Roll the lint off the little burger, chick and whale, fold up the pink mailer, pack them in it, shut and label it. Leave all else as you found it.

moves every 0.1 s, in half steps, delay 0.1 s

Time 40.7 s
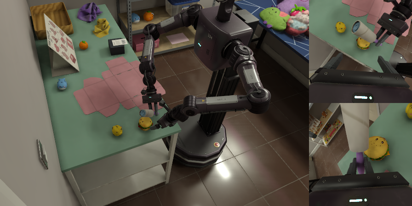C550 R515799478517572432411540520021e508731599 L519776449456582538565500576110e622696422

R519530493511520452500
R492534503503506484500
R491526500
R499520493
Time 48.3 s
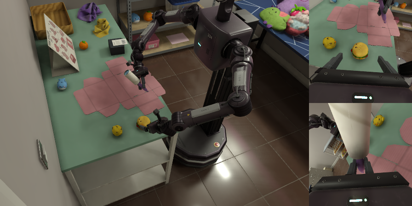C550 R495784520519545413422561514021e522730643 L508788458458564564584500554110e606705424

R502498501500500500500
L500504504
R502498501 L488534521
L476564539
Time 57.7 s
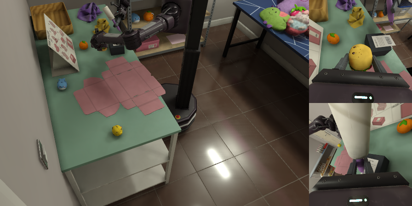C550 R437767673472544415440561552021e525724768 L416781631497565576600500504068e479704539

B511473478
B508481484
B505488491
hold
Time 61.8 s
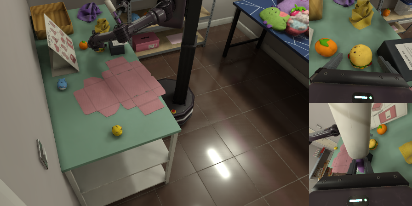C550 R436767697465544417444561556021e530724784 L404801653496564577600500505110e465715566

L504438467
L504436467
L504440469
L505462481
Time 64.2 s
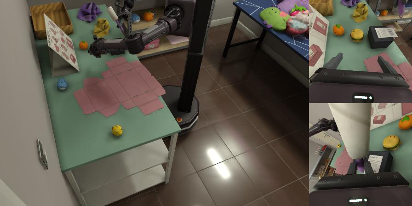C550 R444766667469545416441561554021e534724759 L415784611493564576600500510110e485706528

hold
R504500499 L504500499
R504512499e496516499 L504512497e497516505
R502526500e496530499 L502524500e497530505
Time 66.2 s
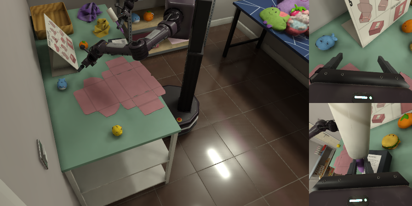C550 R444769667469544416441561554021e534729759 L389792576440577522536501593110e491712523

L439494410501422524500
L441498409503438522500
L441498415503456518500
L464498447502476512500
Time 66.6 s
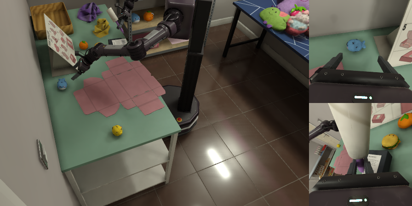C550 R444769667469544416441561554021e534729759 L377791559427568491488501599110e488715526

L492498483
hold
hold
hold
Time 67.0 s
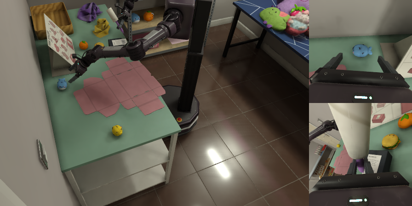C550 R444769667469544416441561554021e534729760 L372791552425564483478500598110e487716528

hold
L500498502
R500498498 L500498502
hold
hold
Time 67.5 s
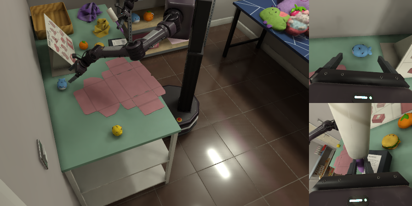C550 R444769667469544416441561554021e534729759 L372791552425564483478500598110e486716528

hold
L475532506500496500500
L447564508500492500500
L438572503500494500500
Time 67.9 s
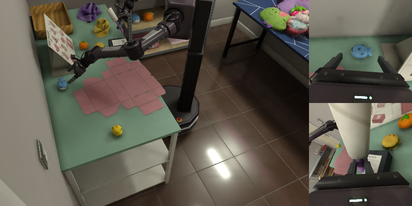C550 R444769667469545416441560554021e534729759 L367796553426564482476500597110e484718531

R500500502 L440560492
R504498501500500500500 L452546489
L464532489
L480518491498498500460
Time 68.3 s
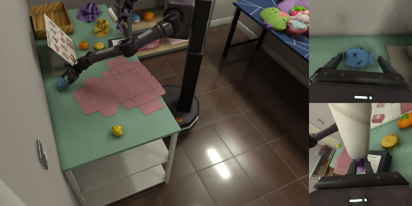C550 R444769667469545416442561554021e534729759 L355809551426564481474500597110e474728549

L497506494498498500460
L503498495500500500460
L505496495
L506496497500500500460
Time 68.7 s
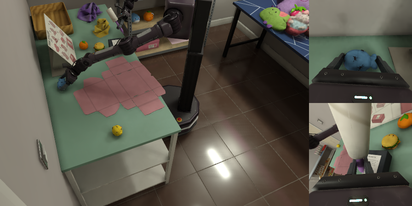C550 R444769667469545416442561554021e534729759 L353810550426565480474500596091e472731558

L506496497
L508498497
L508498497
hold
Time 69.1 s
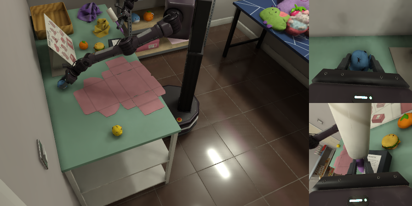C550 R444769667469545416442561554021e534729759 L353810549426564480474500596059e472731557

hold
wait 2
L506496499
L508496497
L510496497
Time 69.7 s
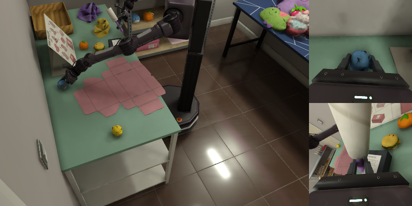C550 R444769667469545416442561554021e534729759 L353810549426564480474500596059e473731557

hold
hold
hold
hold
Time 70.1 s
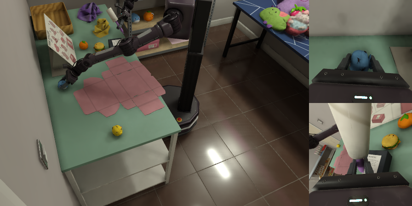C550 R444769667469545416441561554021e534729759 L354810549426564480474500596059e473730555

hold
hold
hold
hold
hold
hold
hold
hold
hold
hold
hold
L504496499
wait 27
L506490501
R504500499 L506450501
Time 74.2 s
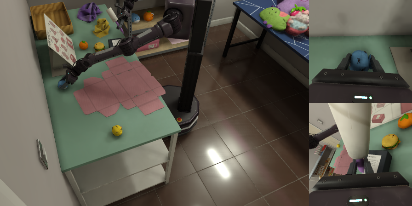C550 R444769667469545416442561554021e534729759 L353810549426564480474500596059e473730555

R504502499 L509410507502500502500
R504502499 L526404529516498502500
R502502500 L546420554529494502500
R502502500 L559442574536492501500e533476445
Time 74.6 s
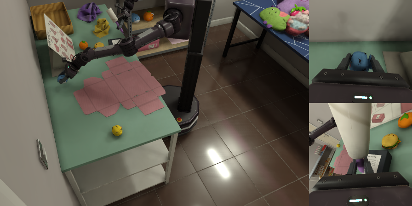C550 R444770667469545416441561554021e534729759 L356796552426565482473495596059e476722543

R502502500 L567460585542492500500e528486458
R500502502 L572470591544492500500
R502502502 L572472591544490498500
R502502500 L572470591544490496500
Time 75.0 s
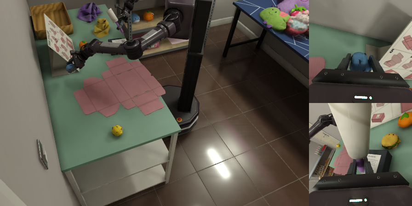C550 R444771667469545416442561554021e534730759 L370786569426567497467467589059e484718531

R502502500 L572468591544492494500
R502502500 L572470591543492492500
R502502500 L572470591543490490500
R502502500 L574470591543490488500
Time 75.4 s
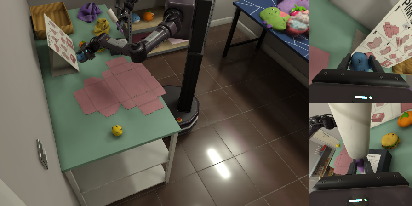C550 R444771667469545416441561554021e534730759 L385779588428568514460443571059e490718526

R502502502 L573470589543490488500e505500495
R502502502 L571468587542492486500
R502502500 L571468589540492484500
R502504500 L573470589540492482500
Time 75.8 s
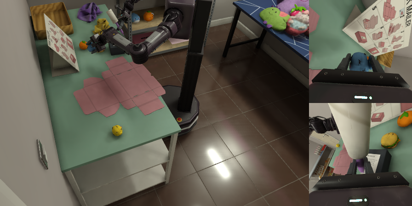C550 R444772667469545416441561554021e534730759 L401772608433567531449428547059e492719524

R502504500 L573468589540492482500
L573466587538492480500
R502502500 L573468587537492479500
R502502500 L573468587537492479500e481510521
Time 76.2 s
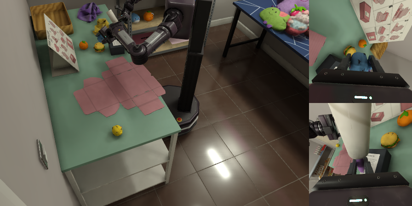C550 R444773667469545416441561554021e534730759 L416766627440565547437426521059e490721526

R502502500 L573468587537494477500
R502502500 L573466587537494475500
L568468579533494475500
L543480548520498485500
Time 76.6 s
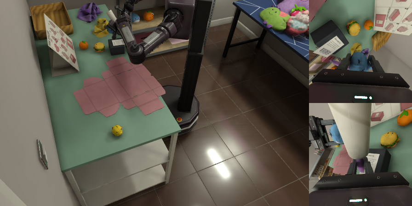C550 R444774667469545416441561554021e534731759 L432759647448560561423436497059e486725530

L514492516
R502500498
L501500496500500500500
hold
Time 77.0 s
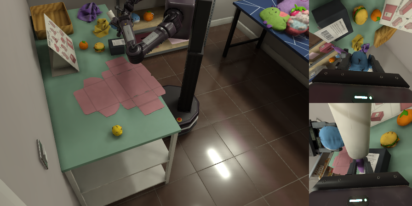C550 R444774667469545416441561554021e533731759 L437756653451557566419442491059e485727533

L502498498
hold
L500498498
R504496497 L498500498
hold
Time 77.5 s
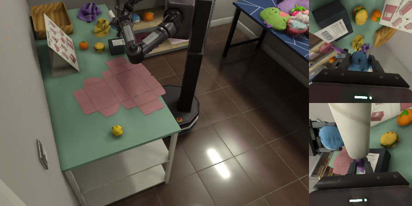C550 R444774667469545416442561554021e533731759 L437756653451557566419442491059e485726533

hold
L502498500
hold
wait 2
L502496498478524529500
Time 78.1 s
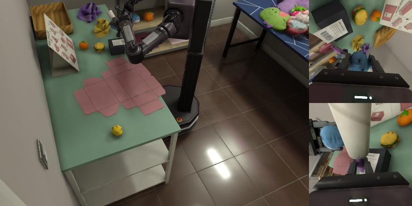C550 R444774667469545416442561554021e534731759 L437757653451557566419442491059e485727533

L500496498458550557500
L500496500451560568500
L500496500451560568500
L502496500449558568500e492474499
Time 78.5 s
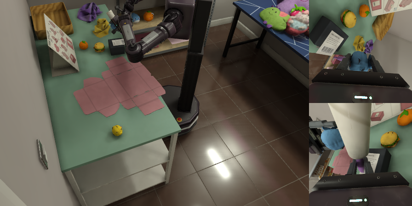C550 R444774667469545416442561554021e534731759 L436756653451557566446421529059e484724533

L502496502449558568500
L502496502449560568500
R502500500 L504496501449560568500
L502496502451558568500
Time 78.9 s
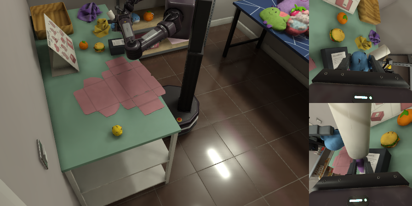C550 R444774667469545416441561554021e534731759 L436756654451558565510429570059e482718533

L504496501451560568500
L504498499449560568500
L504498499449560568500e494476501
L506498501451560568500
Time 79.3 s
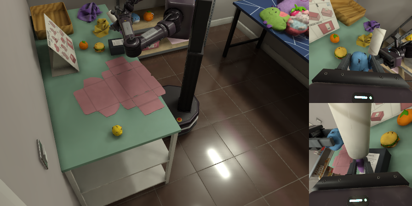C550 R444774667469545416442561554021e534731759 L437755654451558565568479570059e481714533

L506498501451560568500
L506500499449558568500
L506500499452554563500
L504500499471536540500
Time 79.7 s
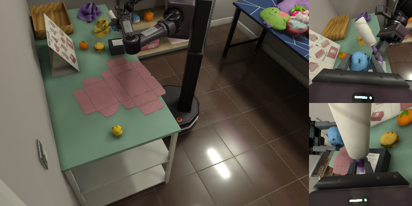C550 R444774667469545416442561554021e534731759 L437755654451558565587541529059e481709533

L502498500
hold
hold
L502500500500500500500
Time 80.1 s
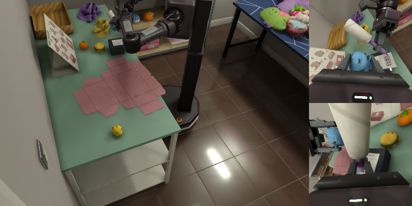C550 R444774667469545416442561554021e534731759 L438755655451557566581558509059e481708533

hold
hold
hold
hold
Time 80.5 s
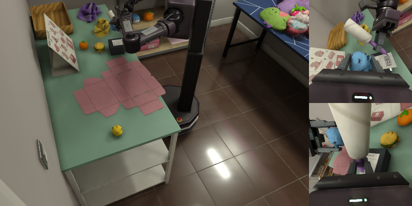C550 R444774667469545416442561554021e534731759 L437756655451557566581558509059e481708533

R513480492488496518500 L502496498518476473500
R524462484475490534500 L500496498539452448500e499510504
R532450483469490539500 L500496498548446439500
R534440485469492539500 L500498498548446437500
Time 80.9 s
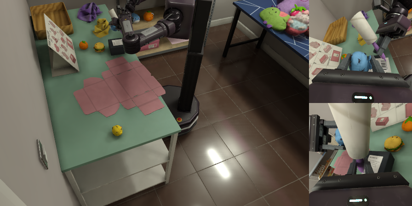C550 R446770665468533411432557546021e538731760 L437755655451558565587539531059e480709533

R538434482471494536500 L499498496548444437500
R542432480474500530500 L499498496548444437500
R543438478482508517500 L499498496546444439500
R544450471492516501500 L499500496546446439500
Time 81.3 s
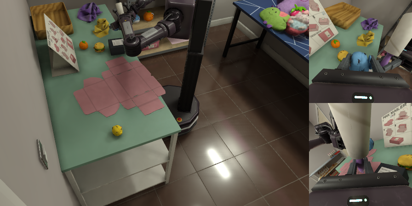C550 R453759663466507406418547533021e546731761 L437755654451557566574487566059e482714533

R539480464505518481500 L502500498548446437500
R533512459518516467500 L501500496548444437500e502514502
R527534460525506462500 L499500496548444437500
R523542462529498462500 L499500496548444437500
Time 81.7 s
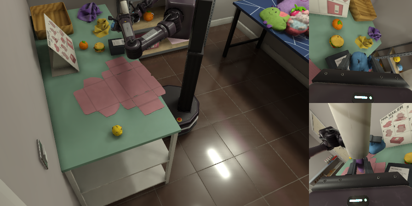C550 R461751656456508410425551541021e552726763 L437755654451557566525437574059e482718533

R523538466531492463500 L501504496548444437500
R524530468530488467500 L504502497544448441500
R501518467520490481500 L504500497527468464500
R477512467
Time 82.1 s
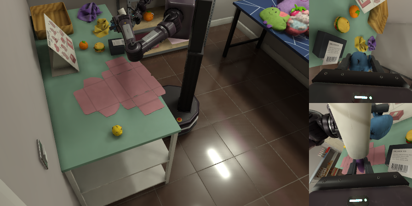C550 R467761647466541415441561553021e542730761 L436756653451557565457419539059e484723533

R467516479 L502498500
R467520495
R479516507
R494508515
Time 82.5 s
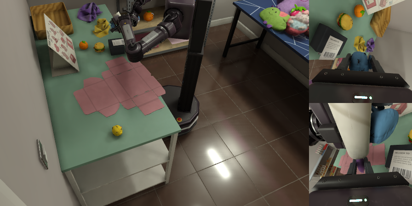C550 R460764643470545416441561554021e533736756 L436756653451557565450420533059e484723533

R501506518
R503506518
R515498518
R531488522
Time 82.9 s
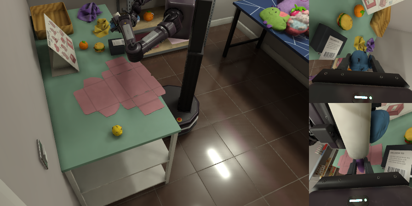C550 R459766646469544416441560554021e535735757 L436756653451557565451420533059e484723533

R540484525
R533490532 L504498499503498495500
R493506537500500500500 L502500500515482480500
R451522541 L500500498529466462500
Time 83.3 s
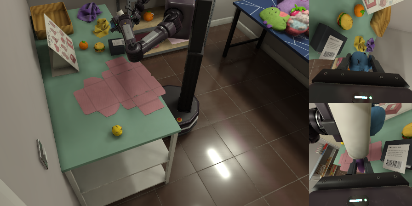C550 R466764652469545416441560554021e543729762 L437756653451557566450420532059e484723533

R429530542 L500502498536458452500
R429532540 L502502498534460455500
R433528540 L504500497520476473500e500504502
R439526539 L506498497507492491500
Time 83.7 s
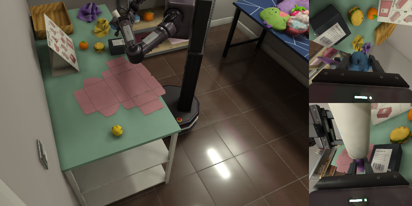C550 R453770662469544416441561553021e539731760 L436757653451557565422437497059e485727533

R463516525 L504498499
R489504508 L502498500
hold
hold
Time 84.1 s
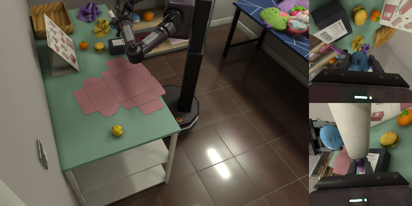C550 R444774667469545416441561554021e534733758 L437757653451558565420441492059e485726533

hold
hold
B500500501
B500499507
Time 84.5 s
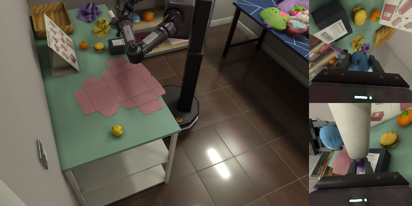C550 R444774667469545416441561554021e534733758 L437757653451558565420441492059e485726533

B501497520
B502495534
B503493547
B503491557
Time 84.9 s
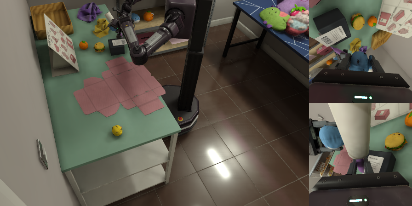C550 R441774660475545414438561549021e527733757 L435757645446558562421441486059e490726530

B504490565
B504489570
B504489572
B504489572
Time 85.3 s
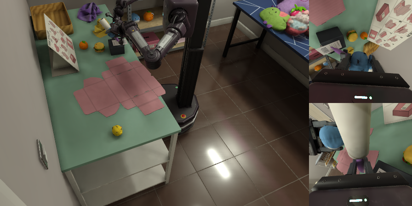C550 R437774639493545411429561536021e503733752 L434757624435558549425441470059e510726522

B504490569
B504490563
B503492553
B502494542
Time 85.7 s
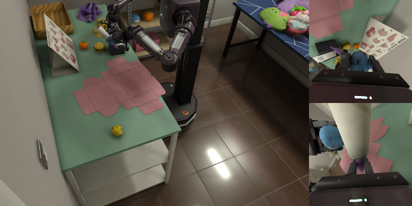C550 R438774618512545411423561521021e478733741 L438757602426558535433441456059e534726518

B501496529
B501497516
hold
hold
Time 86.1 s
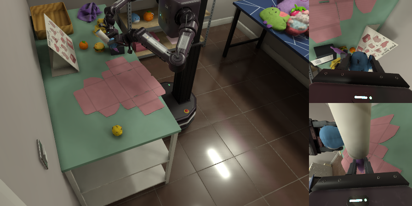C550 R439774610518545412422561515021e468733735 L440757594424557530436441451059e544726518

hold
hold
hold
hold
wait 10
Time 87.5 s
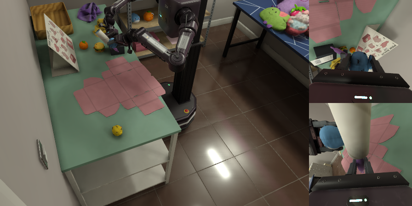C550 R439774610518545412422561515021e468733735 L440757594424558530436441451059e544726518

hold
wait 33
R485492539 L488512508492532514500
R467486579 L476524516482564527500
R460486596 L476526515477572538500
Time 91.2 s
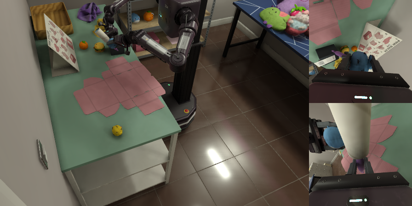C550 R436773616518545412422560515021e468732737 L438759595426554539433435464059e545727518

R461486594 L484520512475568546500
R461484594 L494518508473560556500
R461484592 L500514504469554565500
R462484590 L504514502461544573500
